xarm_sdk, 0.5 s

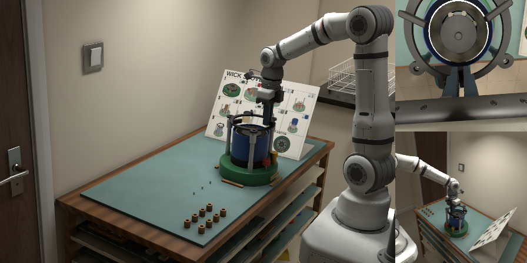R 451 -141 229, 0 -1 -100, 2 -100 1, 8. Base. Camera -226 1359 815, 50 -79 -36, -83 -55 5
arm.set_servo_cartesian([450.9, -141.3, 228.5, 179.5, 0.0, 0.9])
arm.set_gripper_position(58)
base.move(0.0, 0.0, 0.0)

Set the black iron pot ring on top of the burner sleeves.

arm.set_servo_cartesian([450.3, -141.3, 217.6, 179.5, -0.3, 0.9])
arm.set_gripper_position(1)
